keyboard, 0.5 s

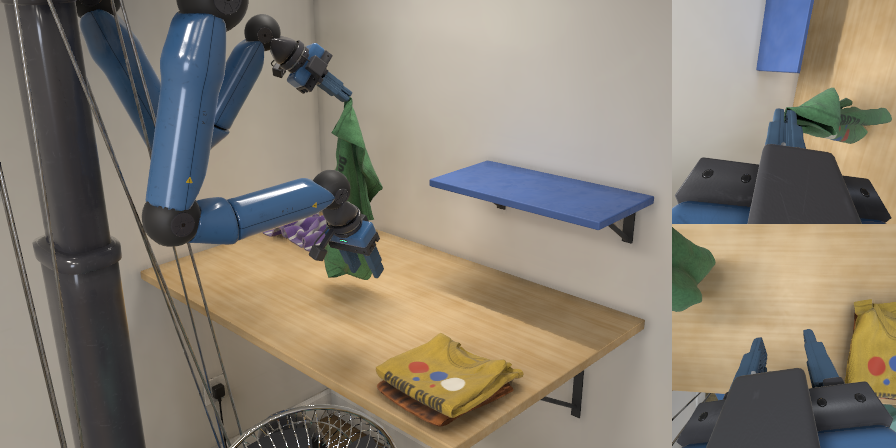R 38 635 1469, 29 88 36, 80 -2 -59, 47. L 5 313 1685, 74 64 20, -51 73 -46, 2. Base. Camera 815, -1 34 94, 100 4 0

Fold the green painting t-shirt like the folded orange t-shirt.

R> d28 r2 s18 k6 e4 j5 x4 L> a3 f62 s16 k12 q9 j8
